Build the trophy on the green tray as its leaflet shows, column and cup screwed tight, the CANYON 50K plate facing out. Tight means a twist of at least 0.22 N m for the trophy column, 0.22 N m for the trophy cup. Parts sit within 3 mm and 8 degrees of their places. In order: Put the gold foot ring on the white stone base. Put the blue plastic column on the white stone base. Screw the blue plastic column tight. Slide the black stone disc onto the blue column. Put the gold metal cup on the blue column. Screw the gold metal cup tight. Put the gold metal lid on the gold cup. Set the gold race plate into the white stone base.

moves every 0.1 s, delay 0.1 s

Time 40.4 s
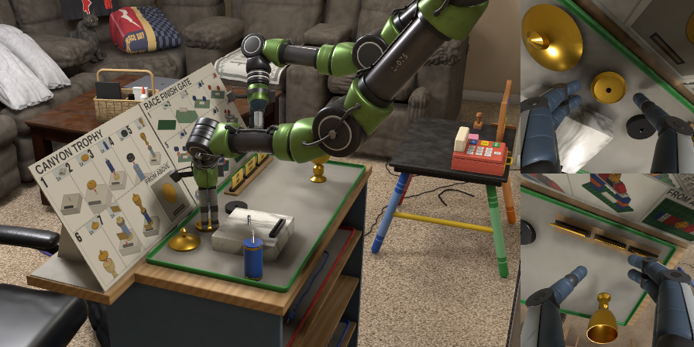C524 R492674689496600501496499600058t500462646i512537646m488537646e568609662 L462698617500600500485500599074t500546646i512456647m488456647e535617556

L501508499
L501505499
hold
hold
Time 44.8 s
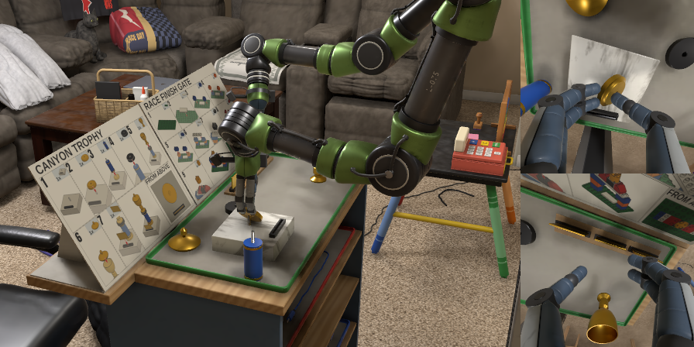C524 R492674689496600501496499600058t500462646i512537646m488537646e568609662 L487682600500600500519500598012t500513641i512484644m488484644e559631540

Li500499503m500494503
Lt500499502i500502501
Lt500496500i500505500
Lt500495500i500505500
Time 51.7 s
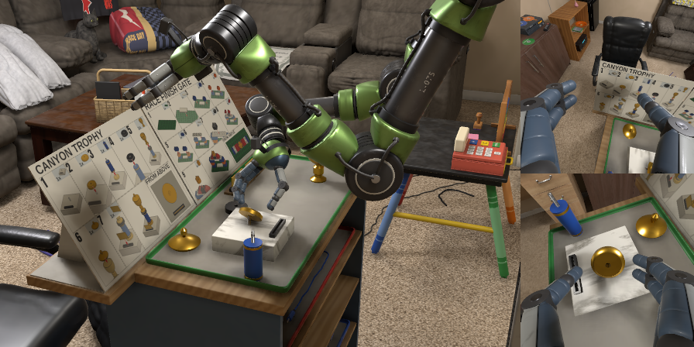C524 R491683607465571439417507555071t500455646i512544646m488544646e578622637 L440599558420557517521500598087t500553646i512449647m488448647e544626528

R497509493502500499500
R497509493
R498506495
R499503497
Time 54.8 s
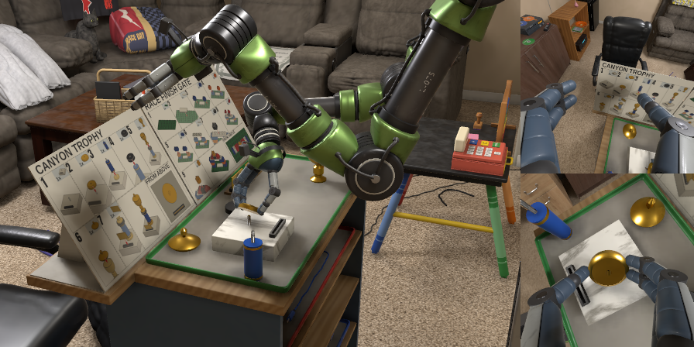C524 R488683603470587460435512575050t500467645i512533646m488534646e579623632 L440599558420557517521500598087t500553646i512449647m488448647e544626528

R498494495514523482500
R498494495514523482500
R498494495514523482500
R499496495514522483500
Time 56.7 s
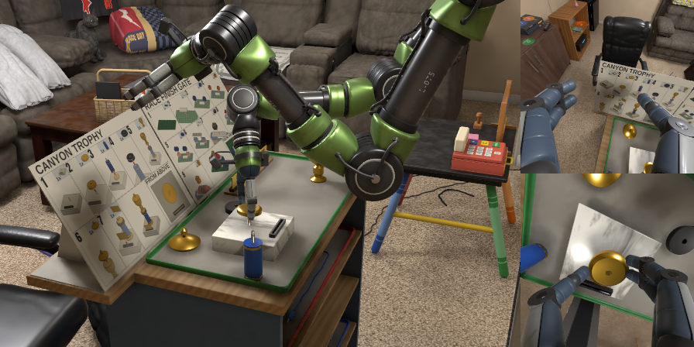C524 R487684601500600500485500599050t500467645i512533646m488534646e570618625 L440600558420557517521500598087t500553646i512449647m488448647e544627528

R501508500
R501507500
R501505501
R501502501
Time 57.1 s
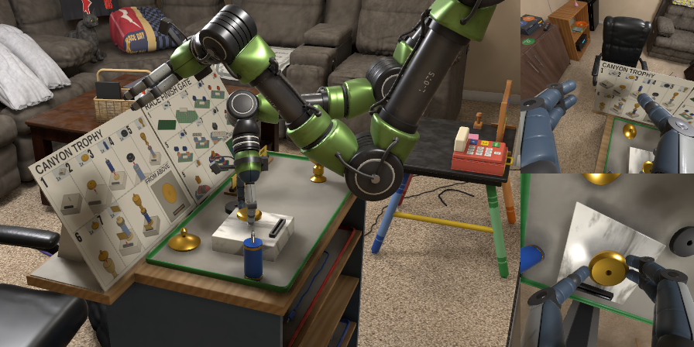C524 R487687601500600500485500599050t500467645i512533646m488534646e570618625 L440600558420557517521500598087t500553646i512449647m488448647e544627528

hold
hold
hold
R502502500
R502505500
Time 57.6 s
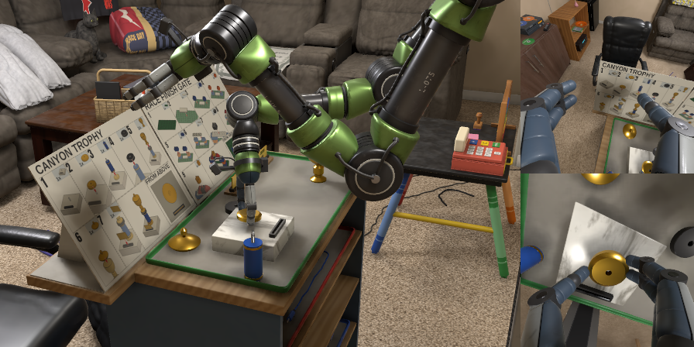C524 R487687601500600500485500599050t500467645i512533646m488534646e570617625 L440600558420557517521500598087t500553646i512449647m488448647e544627528

R501508500
R501511501
R502510501
R502508501
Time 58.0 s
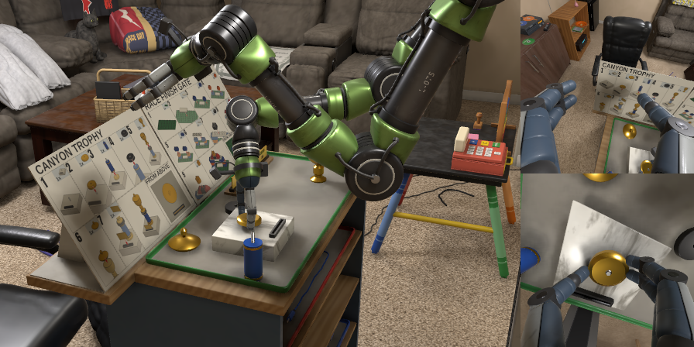C524 R487691601500600500485500599050t500467645i512533646m488534646e569617625 L440600558420557517521500598087t500553646i512449647m488448647e544627528

hold
hold
R502502500500500500500
hold
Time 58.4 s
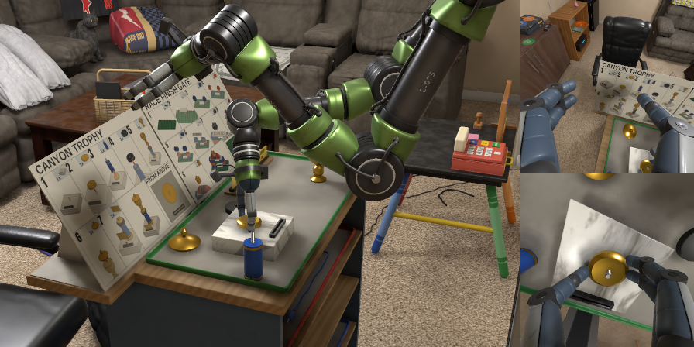C524 R487691601500600500485500599050t500467645i512533646m488534646e569617625 L440600558420557517521500598087t500553646i512449647m488448647e544626528

hold
Rt500508499i500493499m500493499
Rt500499500i500500501m500500501
Rt500499500i500502500m500501500
Rt500498500i500503500m500503500
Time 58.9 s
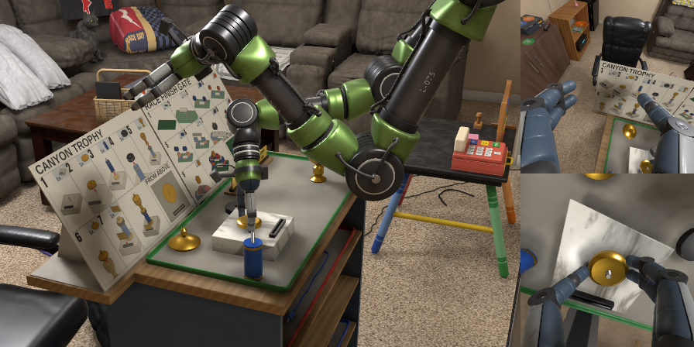C524 R487691600500600500485500599052t500465645i512533646m488534646e569617625 L440600558420557517521500598087t500553646i512449647m488448647e544626528

Rt500497500i500505500m500505500
Rt500494500i500507500m500507500
Rt500492500i500508500m500508500
Rt500492500i500509501m500509501
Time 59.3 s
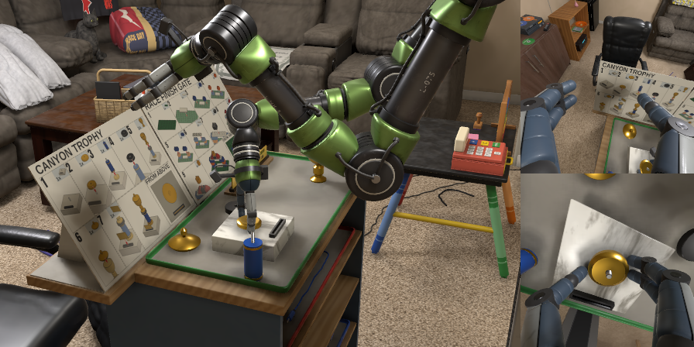C524 R487691600500600500485500599057t500462645i512536646m488536646e569617625 L440600558420557517521500598087t500553646i512449647m488448647e544626528

Ri500509501m500509501
Rt500498500i500509501m500509501
Rt500501500i500509501m500509501
Rt500502501
R501500503i500508501m500508501
R501498503
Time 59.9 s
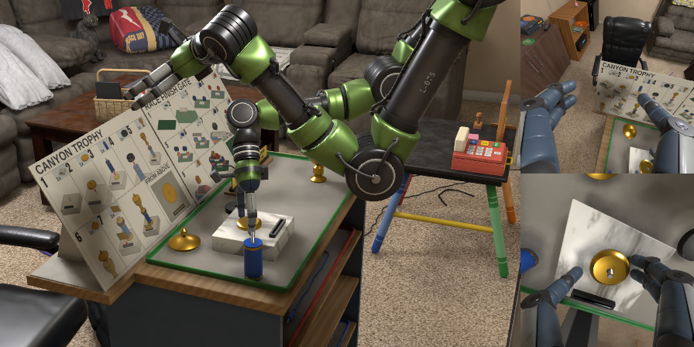C524 R487691600500600500485500599067t500456645i512540646m488541646e569617625 L440600558420557517521500598087t500553646i512449647m488448647e544626528

R501492502t500501500
R502484500
R502474493500501500500i500497500m500497500
R503467484500502500500i500495500m500494500
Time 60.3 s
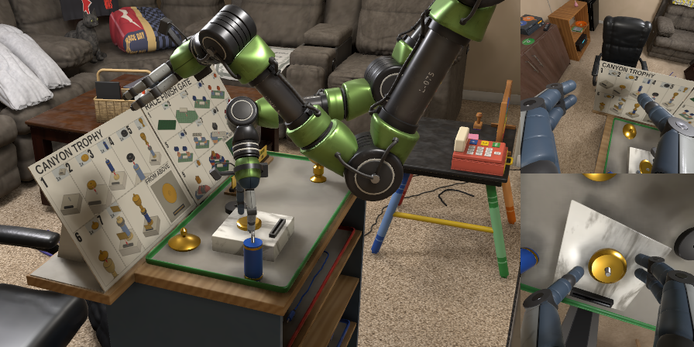C524 R487688601500600500485500599073t500458646i512547647m488548647e570618625 L440600558420557517521500598087t500553646i512449647m488448647e544627528

R504464471500504500500i500494500
R505463458500506500500
R506465446500507500500
R507469439500508500500
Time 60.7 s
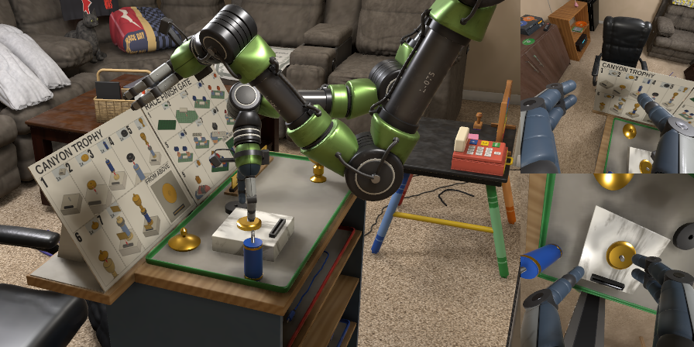C524 R487676590500600500490500600067t500458646i512542647m488542647e572618620 L440600558420557517521500598087t500553646i512449647m488448647e544627528

R507475438500508500500
R507482441500507500500
R506490451499506500500
R505499464499504500500
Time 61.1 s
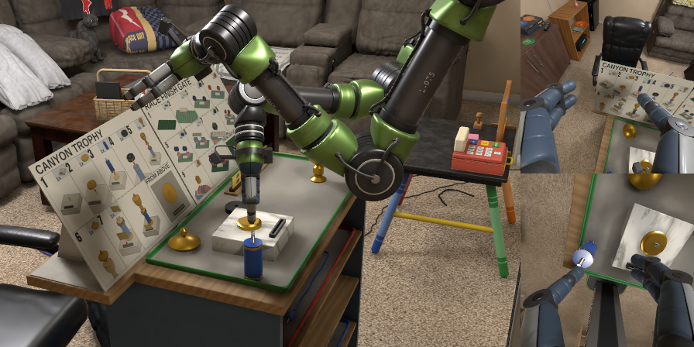C524 R489668569500600501499499600067t500458646i512541647m488542647e571617612 L440600558420557517521500598087t500553646i512449647m488448647e544626528

R503503479
R502505490
hold
R502502500
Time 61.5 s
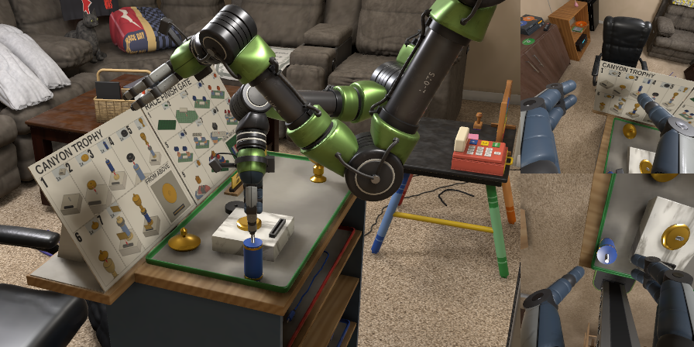C524 R489669561500600500502500600067t500458646i512541647m488542647e571616609 L440600558420557517521500598087t500553646i512449647m488448647e544626528

hold
hold
hold
hold
R501503501t500504500i500496500m500496500
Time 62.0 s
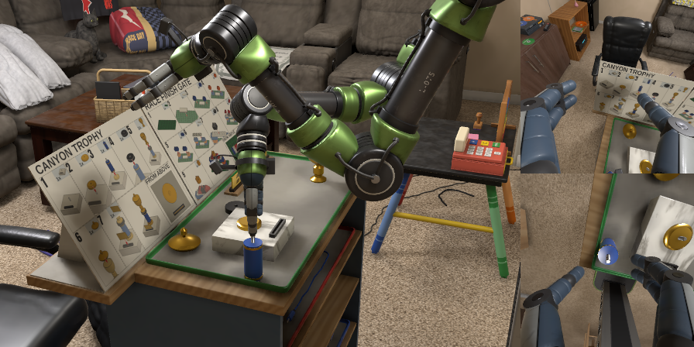C524 R490670561500600500502500600067t500458646i512541647m488542647e571616609 L440600558420557517521500598087t500553646i512449647m488448647e544626528

R501508501
R501517501m500496500
R501525501500501500500t500505499i500496499m500496499
R501532501t500501499i500499499m500499499
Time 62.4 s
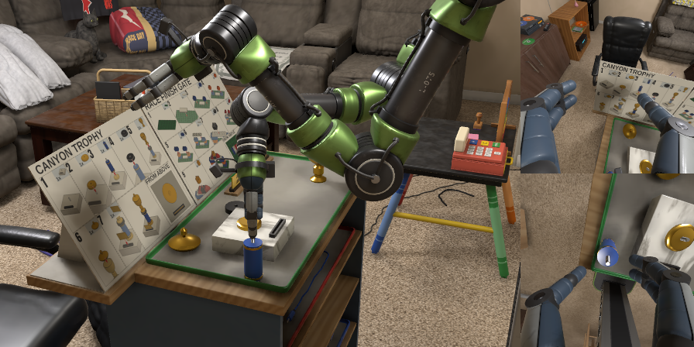C524 R489672561500600500502500600060t500461646i512538647m488539647e571616609 L440600558420557517521500598087t500553646i512449647m488448647e544626528

R501534501
R501530501t500498500
R501523501
R501515501
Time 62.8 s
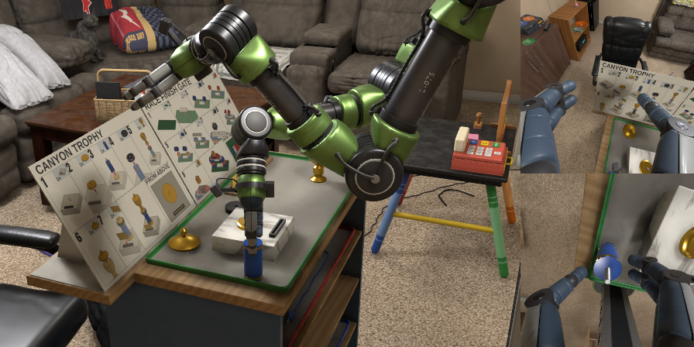C524 R489685561501600500503500600058t500462645i512537646m488537646e570615609 L440600558420557517521500598087t500553646i512449647m488448647e544626528

R501508501
Rm500499500
hold
hold
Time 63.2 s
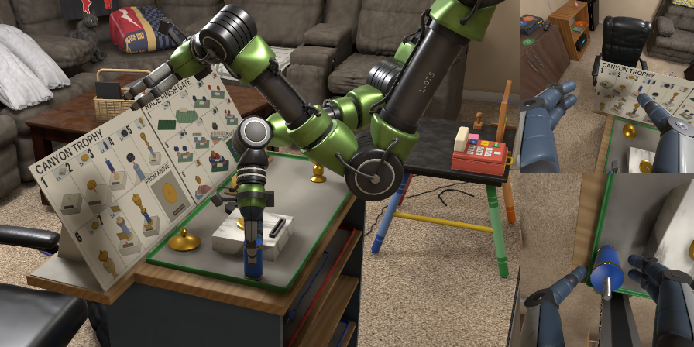C524 R489688561500600500503500600058t500462645i512537646m488537646e569615609 L440600558420557517521500598087t500553646i512449647m488448647e544626528

Rt500504500i500496500m500496500
Rt500505500i500495500m500495500
hold
Rt500505500i500495500m500495500
Rt500504500i500495500m500495500
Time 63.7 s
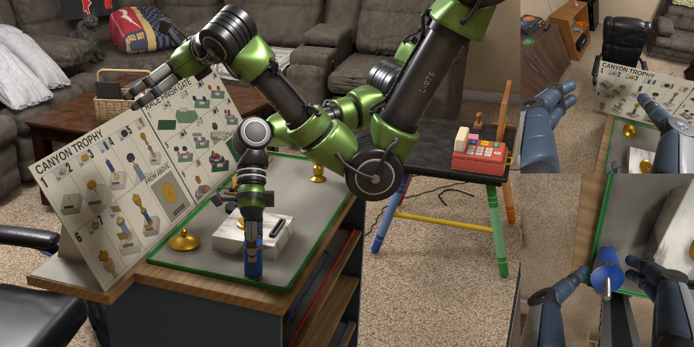C524 R489688561500600500503500600049t500467645i512533646m488532646e569615609 L440600558420557517521500598087t500553646i512449647m488448647e544626528

Rt500504500i500495500m500495500
Rt500504500i500495500m500495500
Rt500504500i500495500m500495500
Rt500504500i500495500m500495500
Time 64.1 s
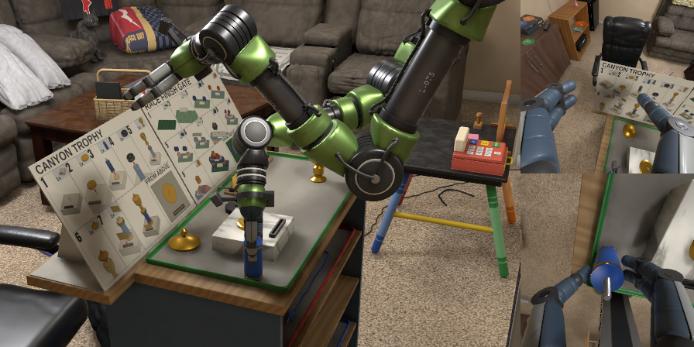C524 R489688561500600500503500600038t500471645i512527646m488527646e569615609 L440600558420557517521500598087t500553646i512449647m488448647e544626528

Rt500504500i500496500m500495500
Rt500499500i500496500m500495500
Rt500502500i500499500m500499500
Rt500507498i500495499m500495499
Rt500514496i500492497m500492497
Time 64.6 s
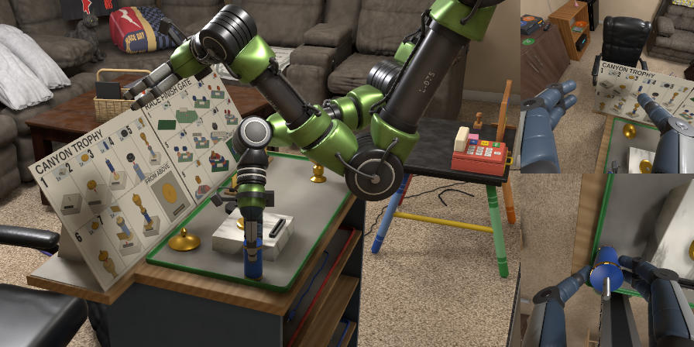C524 R489688561500600500503500600035t500472645i512524647m488524647e569615609 L440600558420557517521500598087t500553646i512449647m488448647e544626528

Rt500515495i500490497m500490497
R501498500t500514496i500489497m500489497
R501494500
R501489502m500489497
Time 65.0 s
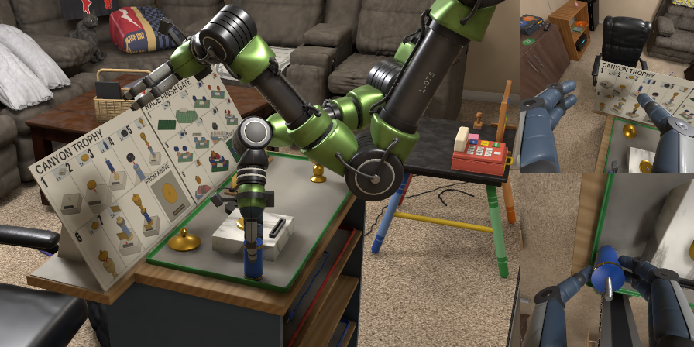C524 R489688561500600500503500600032t500475645i512523646m488523646e569615609 L440600558420557517521500598087t500553646i512449647m488448647e544626528

R501483505500499500500
R501476513500498500500
R500471523500497500500
R499468537500495500500
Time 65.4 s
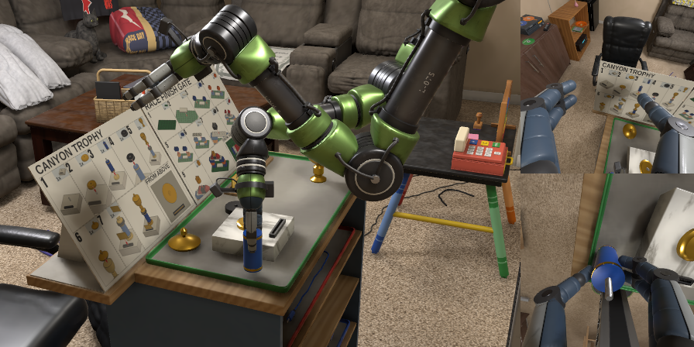C524 R489681565500600500501500600032t500475645i512524646m488523647e571616611 L440600558420557517521500598087t500553646i512449647m488448647e544626528

R498467548500494500500
R497469556500493500500
R497474560500492500500
R497480560500492500500
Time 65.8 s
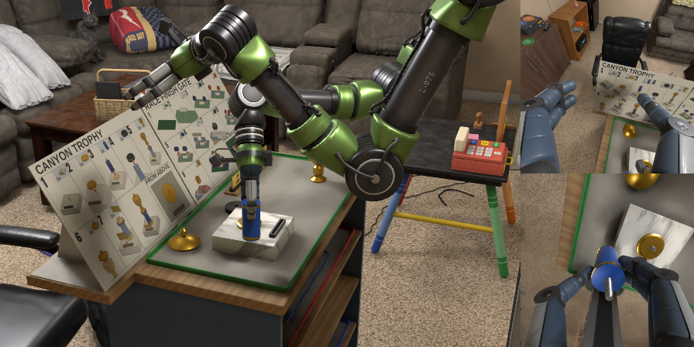C524 R488671580500600500494500600032t500475645i512524646m488523647e572618616 L440600558420557517521500598087t500553646i512449647m488448647e544626528

R497486556500493500500
R498494545501495500500
R499500532501496499500
R500503518
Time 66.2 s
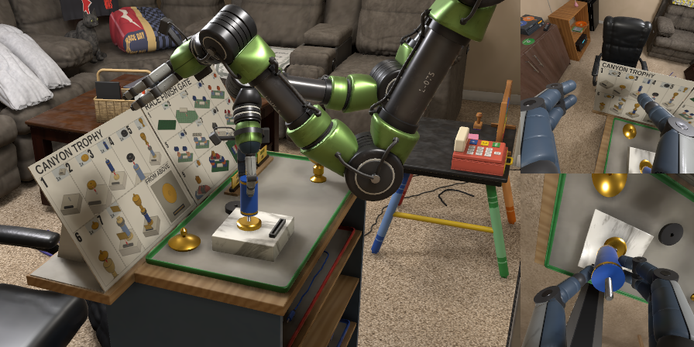C524 R487668599500600500486500599032t500475645i512524646m488523647e571618624 L440600558420557517521500598087t500553646i512449647m488448647e544627528

R500503508
R501502503
hold
hold
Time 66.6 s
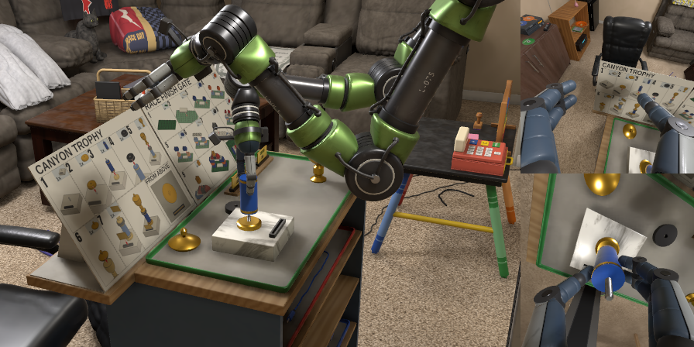C524 R487669601500600500485500599032t500475645i512524646m488523647e571618625 L440600558420557517521500598087t500553646i512449647m488448647e544627528

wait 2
R501500500
R501501500
R500503500
R500504500501500501500
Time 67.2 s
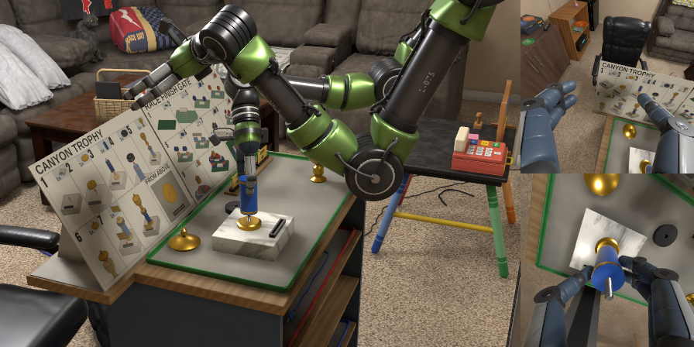C524 R487670601500600500485500599032t500475645i512524646m488523647e571618625 L440600558420557517521500598087t500553646i512449647m488448647e544627528

R500506501
R501506501
R501507501
R502507500
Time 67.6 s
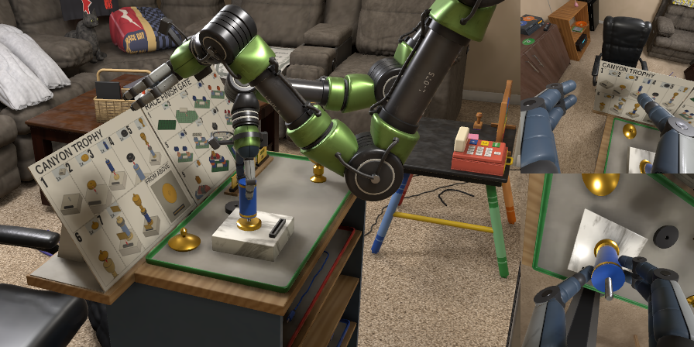C524 R486672601500600501485499599032t500475645i512524646m488523647e571618625 L440600558420557517521500598087t500553646i512449647m488448647e544627528

R502506500
R502505500
hold
hold
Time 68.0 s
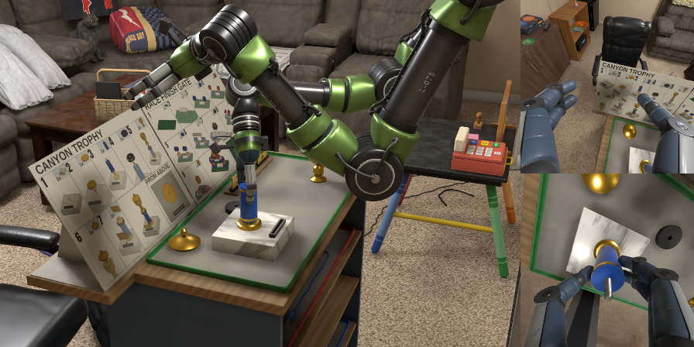C524 R487674601500600501485499599032t500475645i512523646m488523646e571618625 L440599558420557517521500598087t500553646i512449647m488448647e544626528

hold
hold
R500501501500511500500
R500501501500523500500
R501501501500537500500
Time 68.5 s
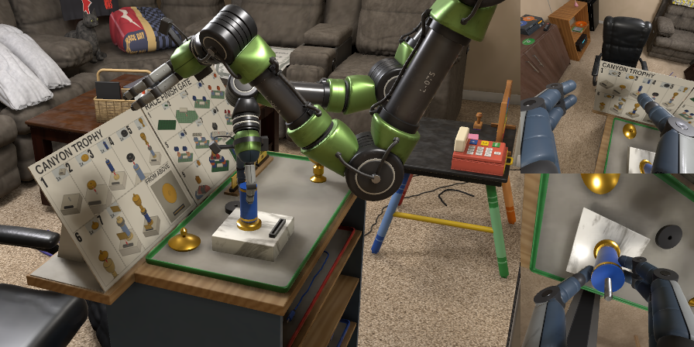C524 R487674601500600502491498600032t500475645i512523646m488523646e572619625 L440600558420557517521500598087t500553646i512449647m488448647e544626528

R501501501500546500500
R501501501500551500500
R501501501500553500500
R501501501500554501500
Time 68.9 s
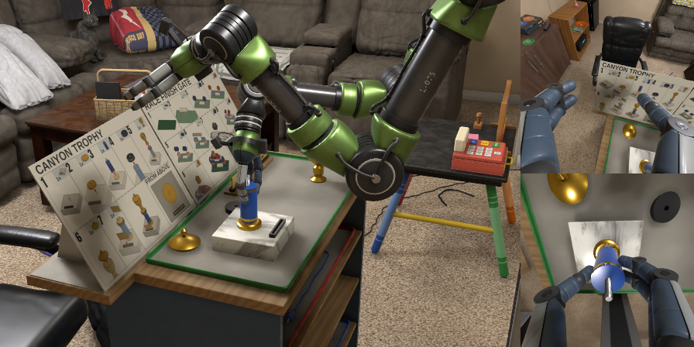C524 R487674601501600502536498593032t500475645i512523646m488523646e578623625 L440600558420557517521500598087t500553646i512449647m488448647e544626528

R501501501500553501500
R501501501500547501500
R501501501500539501500
R501501500500525501500
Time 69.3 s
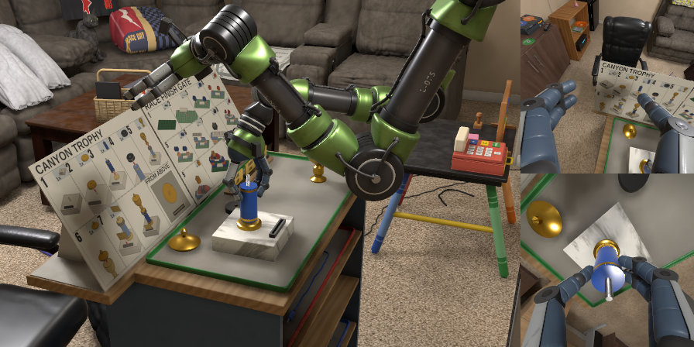C524 R487674601502600501586498551032t500475645i512523646m488523646e586626623 L440600558420557517521500598087t500553646i512449647m488448647e544626528

hold
hold
hold
hold
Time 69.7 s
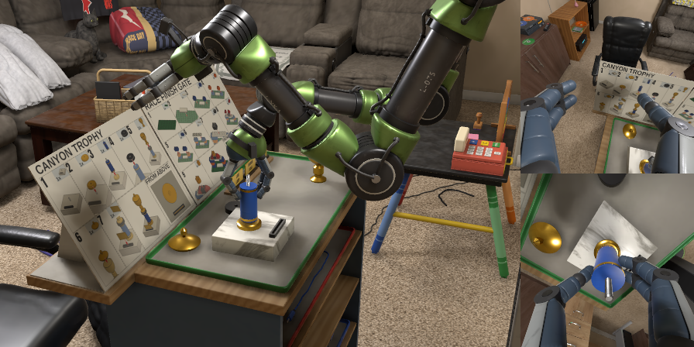C524 R487674601501600501593499537031t500475645i512523646m488523646e587627623 L440600558420557517521500598087t500553646i512449647m488448647e544626528

Rt500506499i500494499m500494499
Rt500499500i500499500m500499500
Rt500498500i500501500m500501500
R501501501500497499500t500497500i500503500m500503500
R501500500501486497500t500497500i500504500m500504500
R501499500504472495500t500492500i500509500m500510500
R501498498508455492500t500492501i500509500
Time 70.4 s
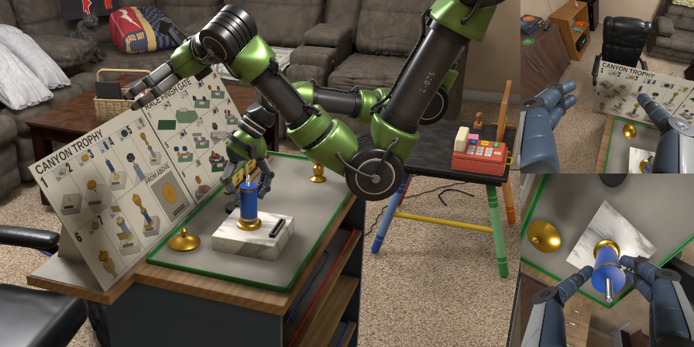C524 R487674601503600502589496545039t500471645i512527647m488527647e585626623 L440600558420557517521500598087t500553646i512449647m488448647e544626528

R501499498512442489500
R501498497515434490500i500503500
R501499497517431492500t500499500
R503499497518430496500
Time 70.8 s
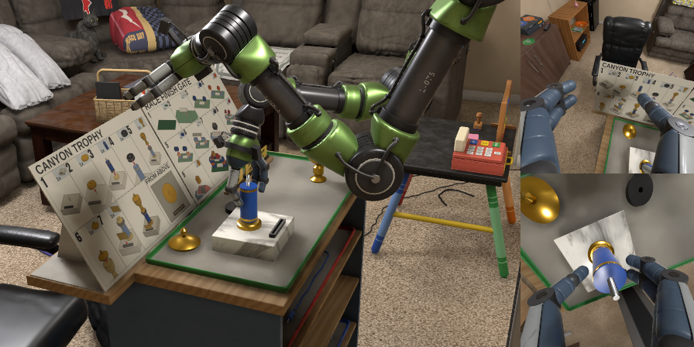C524 R487674601508597521541477589054t500464646i512535647m488535647e574620620 L440600558420557517521500598087t500553646i512449647m488448647e544626528

R504500498519430499500
R506500499519430503500
R506500500517431507500
R506500502511431507500
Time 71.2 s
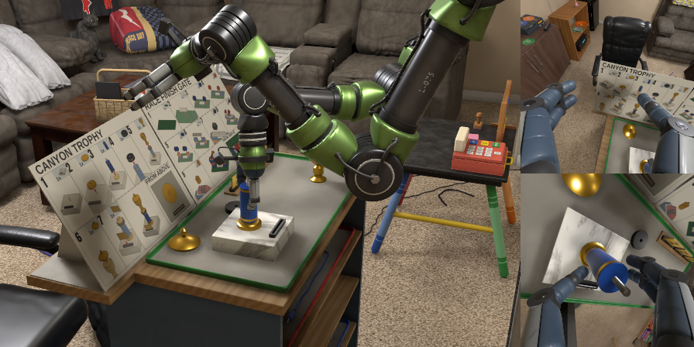C524 R487674600481590540464456582054t500464646i512535647m488535647e577621616 L440600558420557517521500598087t500553646i512449647m488448647e544627528

R505500503505430505500
R503500504502430502500
R502500505501430500500
R501499505500430500500
